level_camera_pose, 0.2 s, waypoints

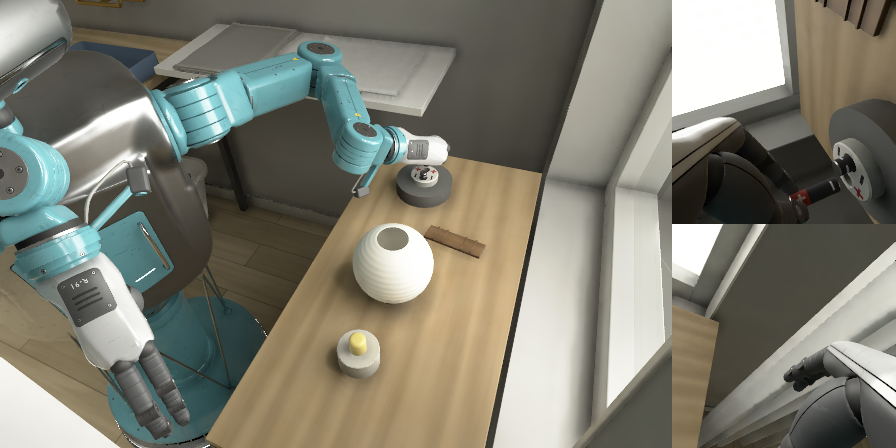R -218 405 207, 0 100 0, 54 0 -84, 96, tips 15 -12 123, 21 106 124, 4 106 125. L 140 537 722, 22 50 84, -97 2 24, 2, tips 15 -33 125, 16 -55 126, 6 -45 63. Base. Camera 640, -6 71 70, 100 9 0
R446601302500600500554500416096t500500500i500500500m500500500 L535634431522550584403502524002t500500500i500500500m500500500 B500500500

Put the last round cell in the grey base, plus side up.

R445601302 L535635431521552583403501524000t502486496i502513495
